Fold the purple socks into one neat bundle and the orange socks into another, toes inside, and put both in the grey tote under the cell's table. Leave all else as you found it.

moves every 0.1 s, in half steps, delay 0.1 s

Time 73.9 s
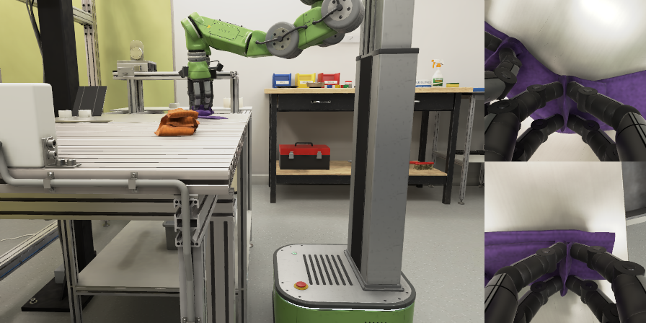C511 R465515594501600500525499597000t520496648i518512648m482507649r482491648e541453607 L464513571502598519541516410000t519507647i518491647m482492647r482509647e532465528

L497498514t499506499i500496499m500495499r500505499
L497490514t500513499i500489499m500487499r500512499
L497472510t500521499i500480499m500480499r500519499
L502456501t500516500i500477500m500484500r500515500
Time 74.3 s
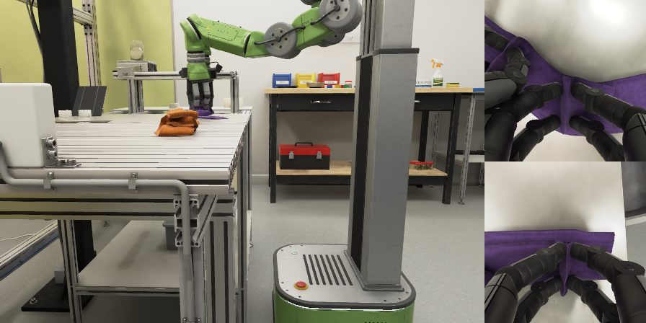C511 R465515595501600500525500597000t520496648i518512648m482507649r482491648e541453607 L463513573501598519540517410012t518516646i518488645m482485646r482515646e531465528

L518452480496492500500t500507500i500479500m500492500r500508500
L532460456489486499500i500485500
L545480438486480497500
L547498428483478498500t500499500i500499500
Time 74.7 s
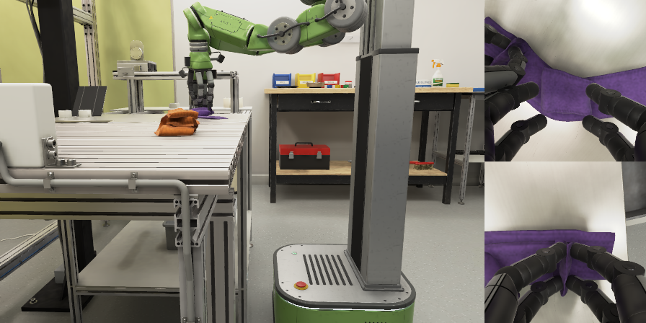C511 R465515595500600500525500597000t520496648i518512648m482507649r482491648e541453607 L467504567500599515546513412046t518527646i518465646m482474646r482526646e534462527

L549510424483476498500i500507501e551510473
L548510426483476498500i500509501e550512474
L542508438485478499500i500508501
L531506455489484499500
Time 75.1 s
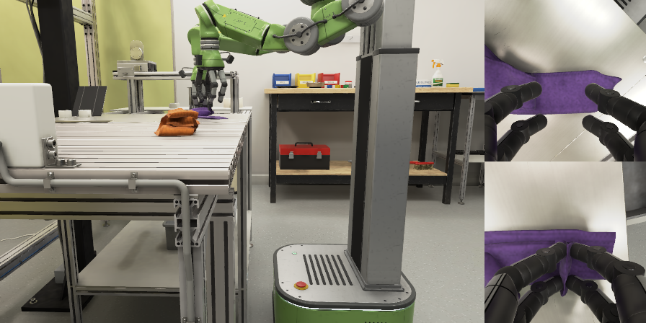C511 R465515594501600500525500597000t520496648i518512648m482507649r482491648e541454607 L476506552499600504561504420040t518526646i518471646m482474646r482526646e544463521

L518504475494492499500
hold
hold
hold
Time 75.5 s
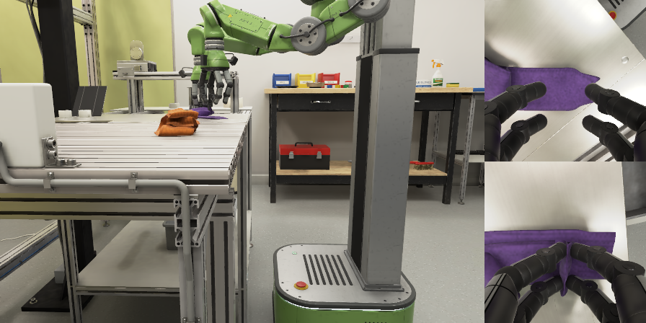C511 R465515594501600500525499597000t520496648i518512648m482507649r482491648e541453607 L479507548500600500565501424037t518526646i518474647m482474646r482526646e549463519

L500518496
L498536492498500499500
L498546492
L500542496
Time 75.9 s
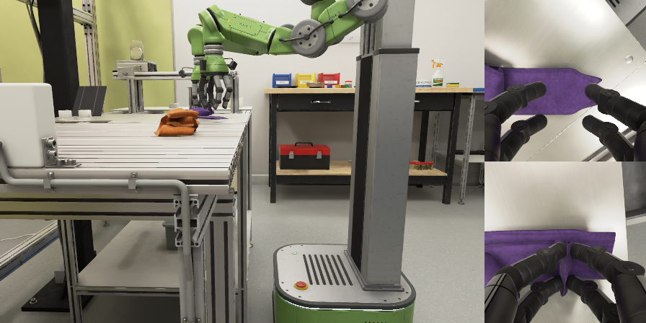C511 R465515594501600500525499597000t520496648i518512648m482507649r482491648e541453607 L478513547501600500564499424037t518526646i518474647m482474646r482526646e548466519

L501534498
L500522500t500498501i500503500m500502501r500498501
L501512503t500496501i500505500m500504501r500496501
L500504504t500495500i500505500
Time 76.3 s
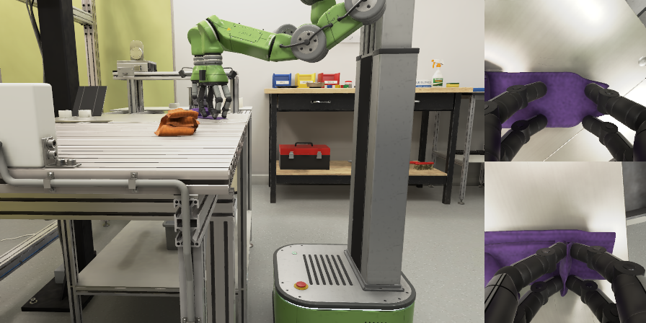C511 R465515594501600500525499597000t520496648i518512648m482507649r482491648e541453607 L478518547500600500564499424034t518525647i518475647m482475646r482526647e549468519

L497502505t500494500i500505500m500505500r500494500
L497502505t500494500i500505500m500505500r500494500
L496502507t500495500i500505500m500505500r500494500
L497502505t500494500i500505500m500505500r500494500
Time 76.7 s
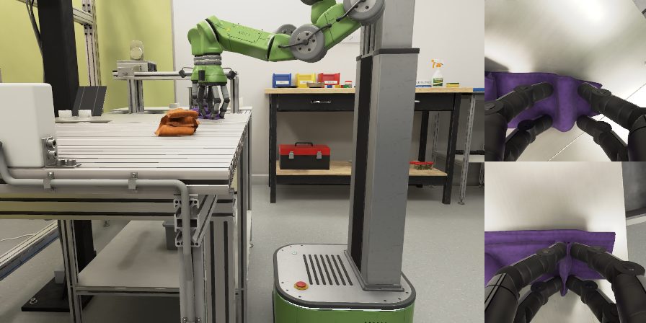C511 R465515594501600500525499597000t520496648i518512648m482507649r482491648e541453607 L477518548500600500565500424021t518518647i518481646m482480647r482519647e548468520

L497502505t500494500i500504500m500505500r500494500
L497502505t500495500i500504500m500505500r500495500
L496502507t500495500i500504500m500505500r500495500
L496502507t500495500i500504500m500504500r500495500
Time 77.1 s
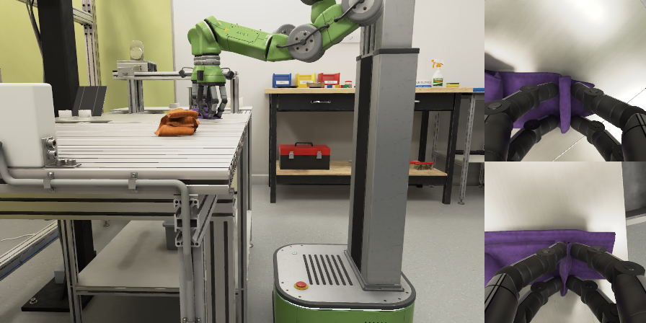C511 R465515594501600500525499597000t520496648i518512648m482507649r482491648e541453607 L476518549500600499565500424009t518511647i518487646m482487646r482513647e546468520

L500502504t500495500i500504500m500504500r500495500
Lt500495500i500504501m500504501r500495500
Lt500495500i500504500m500504500r500495500
Lt500494500i500505500m500505500r500494500
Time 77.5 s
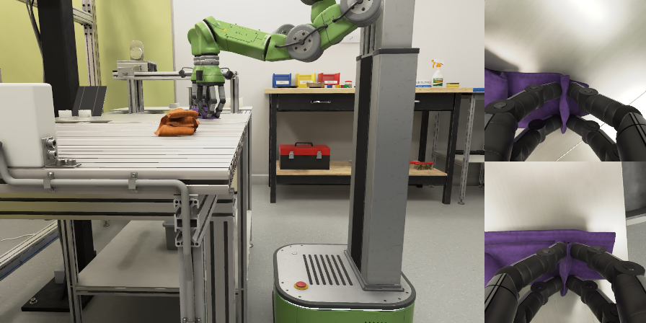C511 R465515594501600500525499597000t520496648i518512648m482507649r482491648e541453607 L475518550500600500565500424001t518507647i518490647m482490647r482508647e546468521

Lt500498499i500506499m500507499r500493499
Li500502499r500492499
Lt500495498i500505498m500505498r500495498
Lt500490496i500510496m500510495r500489495
Lt500486494i500515493m500516492r500483491
Lt500485493i500518492m500519491r500481490
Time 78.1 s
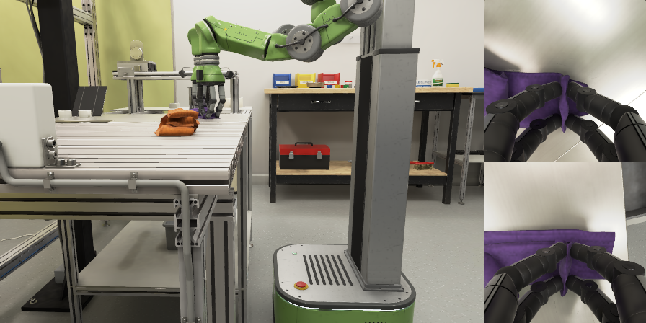C511 R465515594501600500525499597000t520496648i518512648m482507649r482491648e541453607 L475518550500600499565500424000t518506648i518490647m482491648r482507648e546468521

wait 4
L499486506503504499500
L495466513507508499500
L486446526511514501500
L482442538512516499500
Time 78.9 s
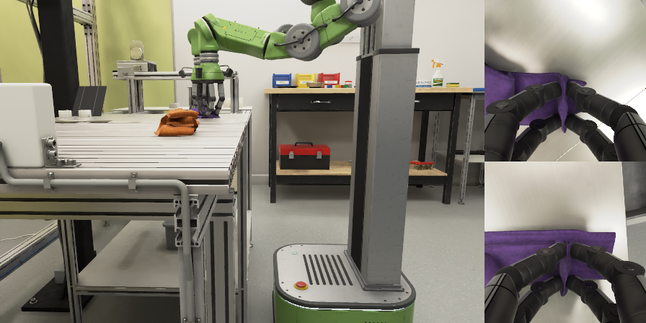C511 R465515594501600500525499597000t520496648i518512648m482507649r482491648e541453607 L475515551500600502563501422000t518506648i518490647m482491648r482507648e545467521

R502498501499500502500 L475452550512518499500
L469472558513518500500
L466498559515520501500
R503500499 L470522556514520503500
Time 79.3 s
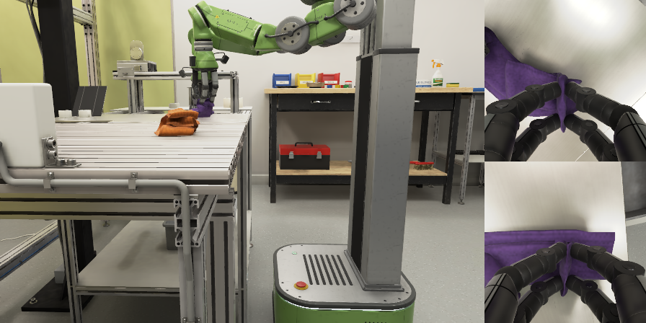C511 R465515595500600500525500597000t520496648i518512648m482507649r482491648e541454607 L469505563501599511551509414000t519506648i518490647m482491648r482507648e535462526

L478536541512518504500
L489538526510514503500m500518491r500482491
L494524515t500492495i500512494m500512494r500489494
L496508512504502502500t500496497i500508497m500508497r500494497
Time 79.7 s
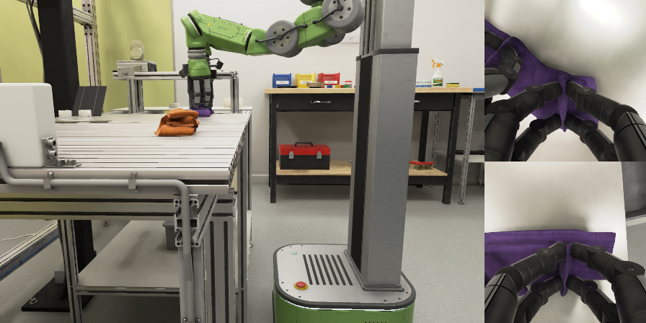C511 R465515595500600500525500597000t520496648i518512648m482507649r482491648e541454607 L464512571502598518541516410000t519506648i518490647m482491648r482507648e532465528

L496496512t500506499i500498499m500497499r500505499
L496492512t500513499i500491500m500490499r500512499
L498474508t500520499i500482500m500482499r500520499
L502456501500498500500i500479499r500518499e495486502
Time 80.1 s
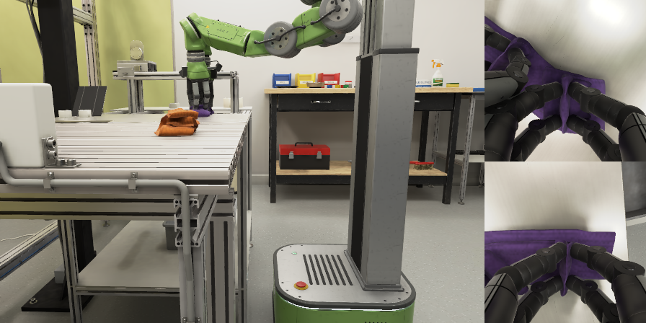C511 R465515595500600500525500597000t520496648i518512648m482507649r482491648e541454607 L463512573502598519540517410006t519512647i518489646m482488647r482511647e531464529

L518454480496492500500t500508500i500481499m500490500r500510500e506490497
L532464456489486499500t500501500i500486499m500497500r500503500
L545484438486480497500
L548502426484478496500i500500501r500499500
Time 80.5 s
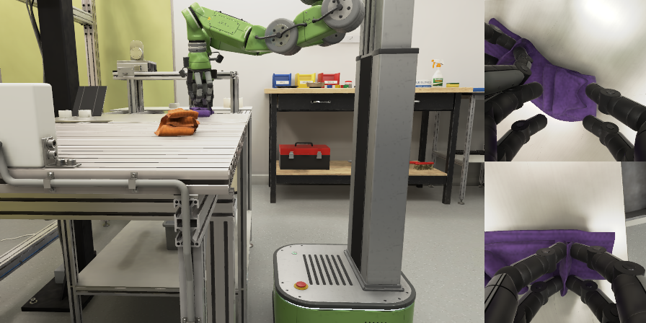C511 R465515595500600500525500597000t520496648i518512648m482507649r482491648e541453607 L467504568500599515547513412044t519526646i518467645m482474646r482527646e535462526

L550514423483476498500i500507501
L548516426483476498500i500508501
L539514439485480499500
L531510455489484499500i500503500
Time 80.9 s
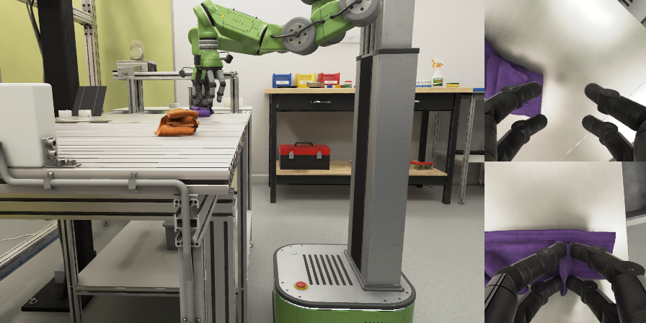C511 R465515594500600500525500597000t520496648i518512648m482507649r482491648e541453607 L475506554500600506559505419039t519526646i518471646m482474646r482526646e544463521

L518504475
L507500490
L501498498498500499500
hold
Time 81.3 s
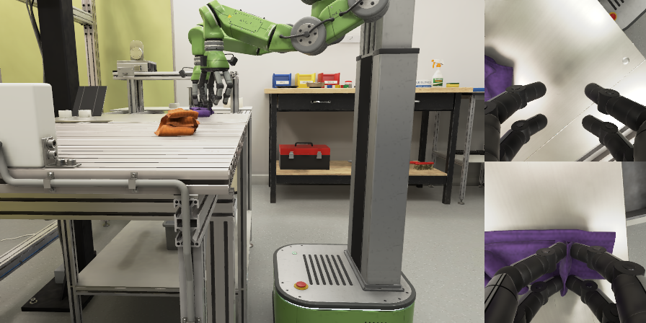C511 R465515594500600500525500597000t520496648i518512648m482507649r482491648e541453607 L479507548500600501565501424037t519526646i518473646m482474646r482526646e548463519

hold
R501478494498492499500e494496499 L500500475500510500500t500503500i500497500m500497500r500503500
R501456485496482498500e490492497 L495498445500520500500t500509500i500491500m500491500r500509500
R501436473494474499500e485490494 L490498417500530500500t500514500i500486500m500486500r500514500e502504492
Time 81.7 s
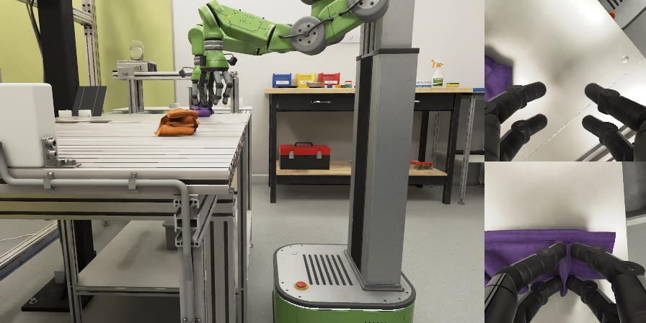C511 R465512594501600499521501598000t520496648i518512648m482507649r482491648e541453607 L479507545501600501561500421039t519528646i518472646m482472646r482527646e549464518

R500430462492468498500 L486496402499538502500t500517500i500483500m500483500r500518500e504502484
R499436447490466497500 L488496394499542502500t500518500i500482500m500481500r500519500
R501454435490464497500 L487496393497542501500t500518500i500481500m500481500r500519500e497500485
R499480429490464497500 L487496393497540501500e488498484
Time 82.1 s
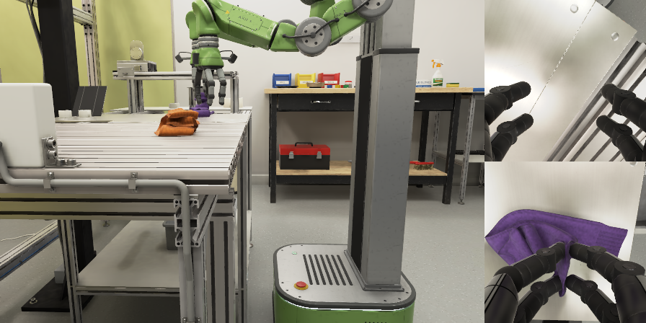C511 R465501586502600494502505600000t520496648i518512648m482507649r482491648e538449606 L476507527500600501541501409074t519545647i518456647m482456647r482545647e549465515

R498502431489464499500 L487496393497540501500t500507500e484496483
R500532441488464501500 L487498393498542499500r500503500e479500480
R500550453487466502500 L485494392497542501500e473496479
R502556467490470502500e496520495 L487496393497542501500m500499500e470498475
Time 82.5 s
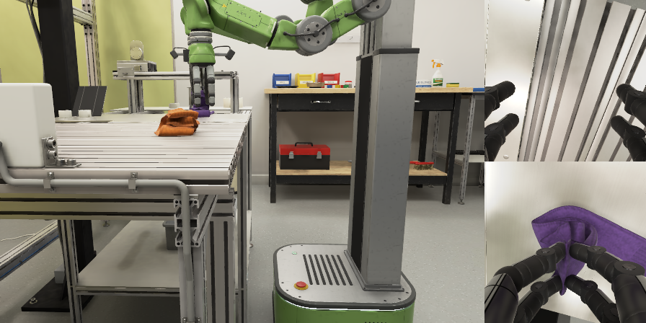C511 R464501572505599489477512596000t520496648i518512648m482507649r482491648e534448602 L473506505500600501513501401099t519558647i518443647m482443647r482557647e547464512

R502548479492478502500i500480491 L486494395499540502500
R503528486495488502500t499507496i500486494m500487493r500512494 L486494395499540502500
R506512489t499503497i500490496m500493495r500508496 L487494393497542501500e462498464
R507496488t499494499i500500499m500504498r500498499 L487494393497542501500
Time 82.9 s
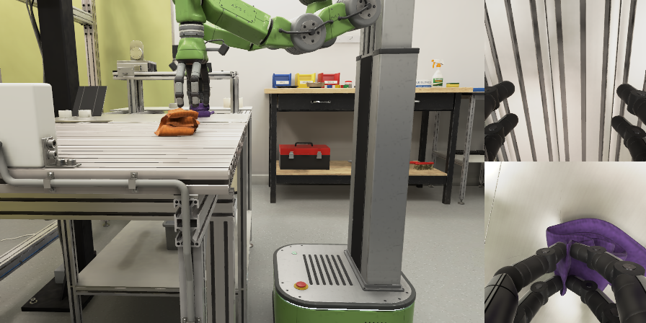C511 R464511566507598484461517590001t520495648i518511648m482507648r482491648e533451600 L469505480500600501480501402100t519558647i518442647m482442647r482558647e538464504

R508490489t499487499i500507499m500511499r500491499 L486494395497542501500
R506468494t499480498i500515498m500518498r500483499 L486494395497540501500
R503450506500504500500t499482499i500517499m500519499r500482499 L486494395496540503500
R503452538505520498500t500491500i500510500m500511500r500489500 L486494395496542503500
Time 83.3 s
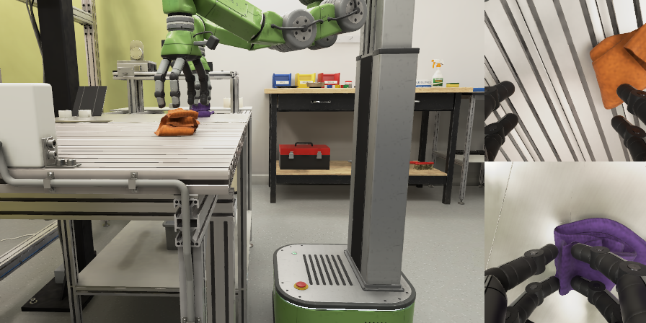C511 R465506564507599484461517591025t519479646i518519646m482519646r482481646e534449600 L466505458501600501452501412100t519558647i518442647m482442647r482558647e529463493

R504470573513536498500t500498501m500504501r500496501 L486494395497542501500
R506492596514548499500 L486492395497542501500
R505506605516552500500r500501500 L486492395496540503500
R505514605516554500500 L486494395496540503500
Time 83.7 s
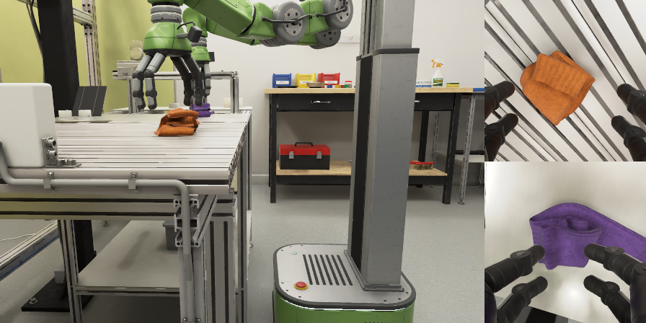C511 R466502579504599490486511599037t518474647i518526647m482527647r482473647e538449605 L463504436501600501428501431100t519558647i518442647m482442647r482558647e521459480

R505512600515554501500 L486494399498540504500
R505510584512546502500 L488492416498534504500
R503508563510532503500 L492494439496524503500
R504504536506516501500 L496496469496512503500
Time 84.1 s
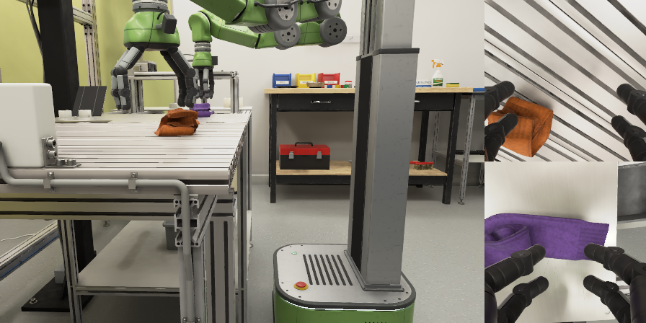C511 R466504596501600497518503598037t518474647i518526647m482526647r482474646e542450608 L460504418500600501414501449100t519558647i518442647m482442647r482558647e516454470

L498496492497504501500
R503500504502502501500
L501496503
hold
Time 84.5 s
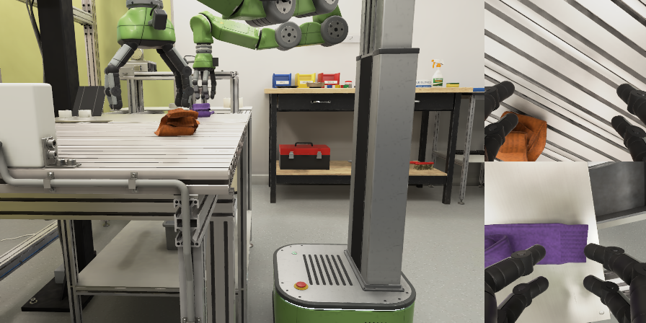C511 R466504600500600500525500597037t518474647i518526647m482526647r482474646e543451609 L460503414500600500411500454100t519558647i518442647m482442647r482558647e515452467

Re488538498
Re488538498
Re487538500 L500496504
Re487538500
Re487538500
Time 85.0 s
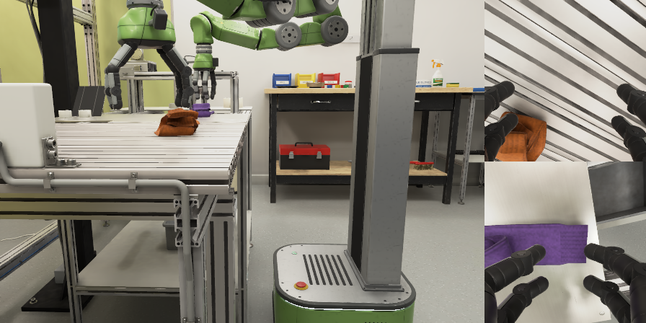C511 R466504600500600500525500597037t518474647i518526647m482526647r482474646e543451609 L459503414500600500411500454100t519558647i518442647m482442647r482558647e515452467

Re487538500
Re488538498
Re487538500
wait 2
R497520501
R493542501e488532498 Le498496499
R493556501e488540498 Le498494499
